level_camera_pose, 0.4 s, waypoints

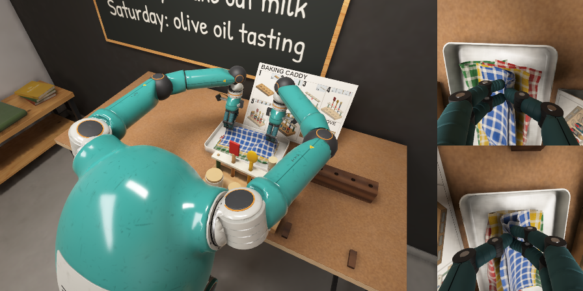R 223 744 776, -6 99 -11, -46 -12 -88, 0, tips 0 -5 141, 12 8 144, -12 6 146. L 55 751 871, -7 99 -10, 47 12 87, 0, tips 0 1 141, 12 -15 146, -12 -14 146. Base. Camera 828, 0 71 70, 100 0 0
R556686444494599489454488412000t500500500i500500500m500500500 L514688468493599490547512587000t500500500i500500500m500500500 B500500500

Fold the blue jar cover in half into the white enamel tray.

R557689446494599489454488412000t500518490i500485493m500480489 L515690470493599490547512587000t500483490i500519492m500520491
